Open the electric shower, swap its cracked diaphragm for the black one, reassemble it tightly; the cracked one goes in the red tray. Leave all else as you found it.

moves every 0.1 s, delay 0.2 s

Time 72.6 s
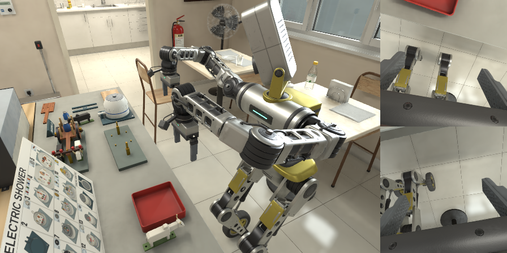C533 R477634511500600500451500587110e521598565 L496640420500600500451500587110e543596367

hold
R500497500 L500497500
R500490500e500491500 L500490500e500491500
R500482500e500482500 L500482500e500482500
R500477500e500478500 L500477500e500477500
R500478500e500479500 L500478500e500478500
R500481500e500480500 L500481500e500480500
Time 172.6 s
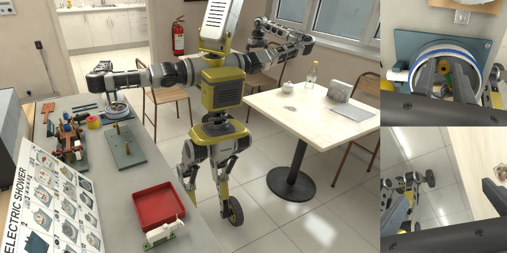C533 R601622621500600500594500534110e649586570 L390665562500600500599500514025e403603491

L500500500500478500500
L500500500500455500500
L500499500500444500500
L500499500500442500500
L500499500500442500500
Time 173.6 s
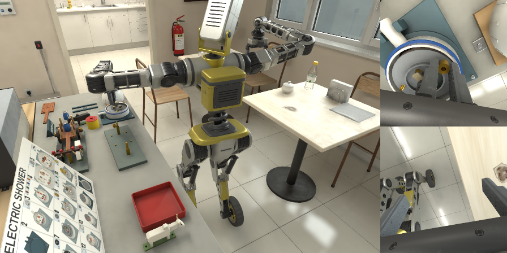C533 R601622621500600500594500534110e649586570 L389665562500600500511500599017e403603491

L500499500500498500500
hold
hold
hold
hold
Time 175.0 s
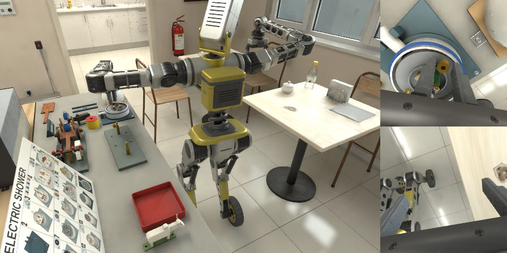C533 R601622621500600500594500534110e649586570 L390664562500600500563500577025e403603491

L500500500499558500500
L500500500500554500500
L500500500500534500500
L500500500500508500475
L500500500500478500500
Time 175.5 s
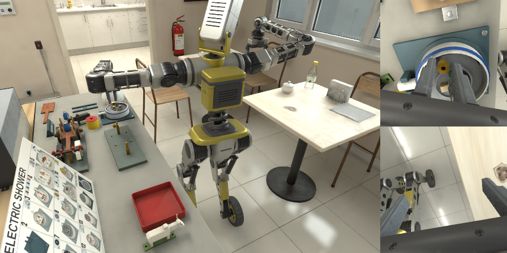C533 R601622621500600500594500534110e649586570 L390664561500600500600500495025e403603491

L500500500500454500500
L500500500500444500500
L500500500500442500500
L500500500500442500500
L500500500500442500500
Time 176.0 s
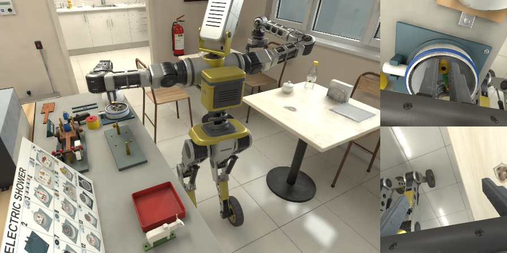C533 R601622621500600500594500534110e649586570 L390664562500600500576500565017e403603491

L500500500500442500500
L500500500500446500500
L500500500500466500500
L500500500500492500510
L500500500500522500508
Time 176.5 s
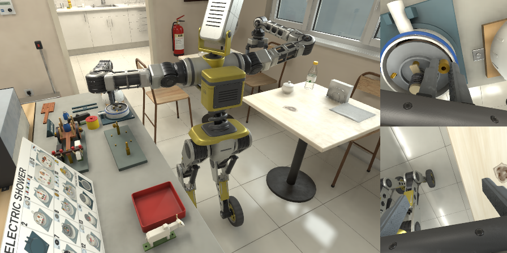C533 R601622621500600500594500534110e649586570 L390664562500600500492500600017e403603491

L500500500500545500500
L500500500500556500500
L500500500500558500500
L500500500500558500500
L500500500500558500500
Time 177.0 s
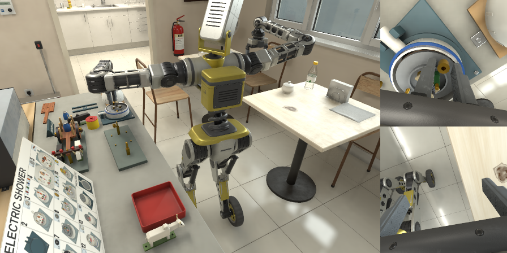C533 R601622621500600500594500534110e649586570 L390664562500600500563500578025e403603491

L500500500500558500500
L500500500500554500500
L500500500500534500500
L500500500500508500475
L500500500500478500500
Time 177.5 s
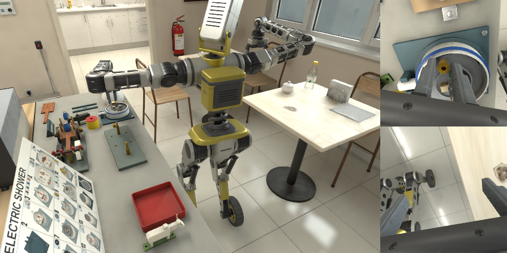C533 R601622621500600500594500534110e649586570 L390664562500600500600500495025e403603491

L500500500500455500500
L500500500500444500500
L500500500500442500500
L500500500500442500500
L500500500500442500500
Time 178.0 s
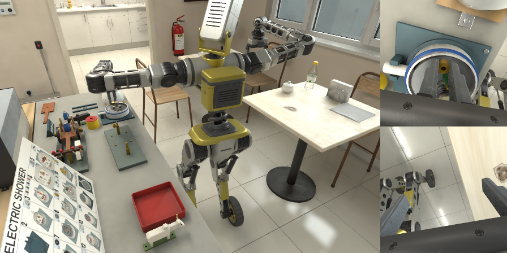C533 R601622621500600500594500534110e649586570 L390664562500600500576500565016e403603491

L500500500500442500500
L500500500500446500500
L500500500500466500500
L500500500500491500510
L500500500500522500509
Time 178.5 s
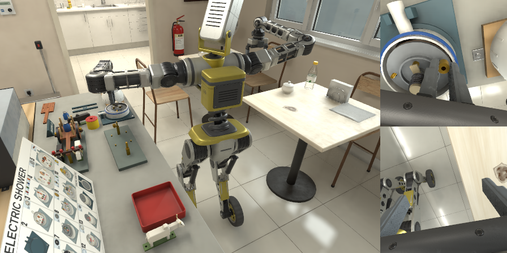C533 R601622621500600500594500534110e649586570 L390664562500600500493500600016e403603491

L500500500500546500500
L500500500500556500500
L500500500500557500500
L500500500500558500500
L500500500500558500500
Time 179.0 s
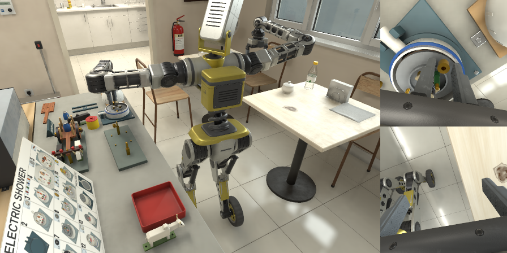C533 R601622621500600500594500534110e649586570 L390664562500600500563500578025e403603491

L500500500500558500500
L500500500500554500500
L500500500500534500500
hold
L500500500500502500500
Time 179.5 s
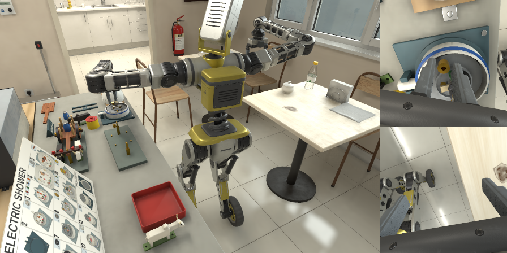C533 R601622621500600500594500534110e649586570 L390664562500600500600500498025e403603491

hold
hold
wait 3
L500501500
hold
hold
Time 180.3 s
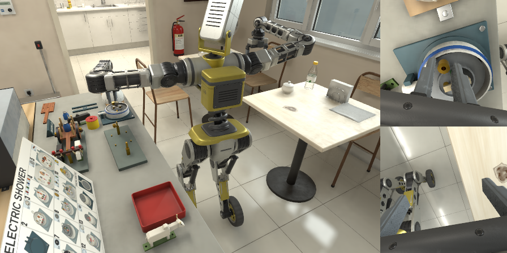C533 R601622621500600500594500534110e649586570 L390664562500600500600500494025e403603491

hold
L500500500500476500475
L500501500500452500500
L500500500500443500500
L500500500500442500500
L500500500500442500500
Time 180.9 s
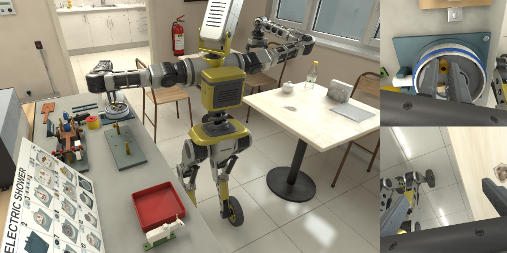C533 R601622621500600500594500534110e649586570 L390664562500600500593500538016e403603491

L500500500500442500500
L500500500500442500500
L500500500500446500500
L500500500500466500500
L500500500500492500510
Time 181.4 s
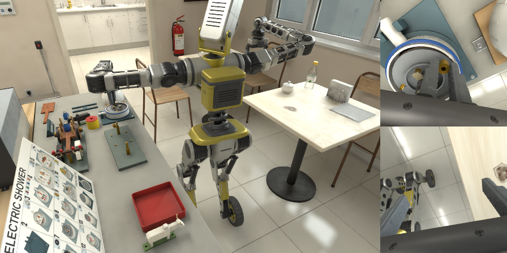C533 R601622621500600500594500534110e649586570 L390664562500600500511500599016e403603491

L500500500500522500509
L500500500500545500500
L500500500500556500500
L500500500500558500500
L500500500500558500500
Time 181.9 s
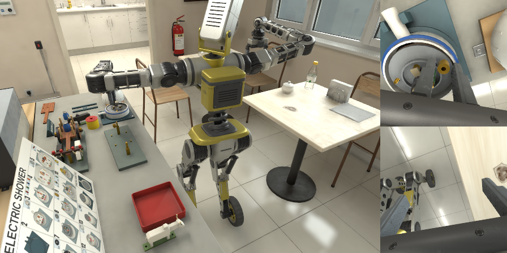C533 R601622621500600500594500534110e649586570 L390664562500600500525500597025e403603491

L500500500500558500500
L500500500500558500500
L500500500500554500500
L500500500500534500500
L500500500500508500475
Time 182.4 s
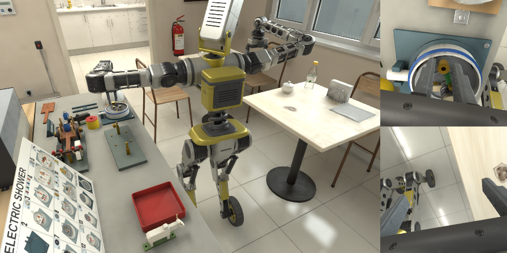C533 R601622621500600500594500534110e649586570 L390665562500600500599500514025e403603491

L500500500500478500500
L500500500500455500500
L500500500500444500500
L500500500500442500500
L500500500500442500500
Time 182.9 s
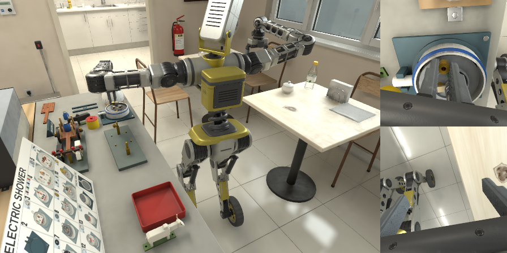C533 R601622621500600500594500534110e649586570 L390665562500600500593500538016e403603491

L500500500500442500500
L500500500500442500500
L500500500500446500500
L500500500500466500500
hold
